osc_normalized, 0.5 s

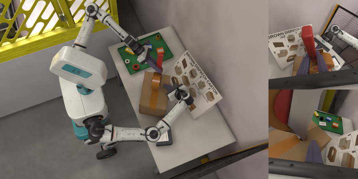R 563 -25 210, -18 72 -68, 97 25 2, 0. L 523 31 383, 54 -61 -58, -47 -79 40, 22. Base. Camera 172 -559 1664, 11 37 -92, 95 -32 -1

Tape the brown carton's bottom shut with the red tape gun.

[0.000, 0.000, 0.000, 0.000, 0.000, 0.000, 1.00, 0.190, 0.328, -0.053, -0.189, 0.107, -0.003, 0.81, 0.000, 0.000, 0.000]
